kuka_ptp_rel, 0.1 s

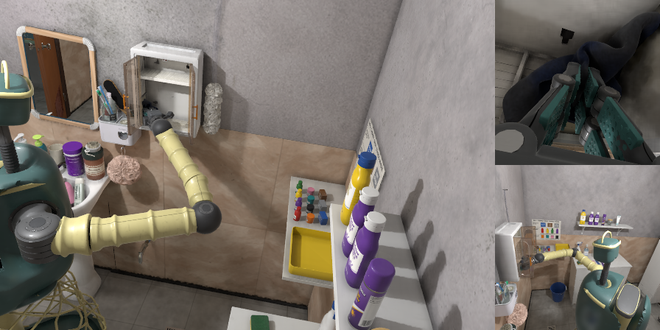R joints 91 23 103 110 74 21 110, 651 304 1264, 16 98 -13, -2 -13 -99, 7. Torso joints 631. Base. Camera 14 -1268 2110, 52 65 -55, 82 -57 11

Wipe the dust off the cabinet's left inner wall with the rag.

PTP_REL {A1 -0.43, A2 -0.73, A3 0.40, A4 -0.24, A5 -3.60, A6 1.66, A7 3.41}
GRIP(4.2)
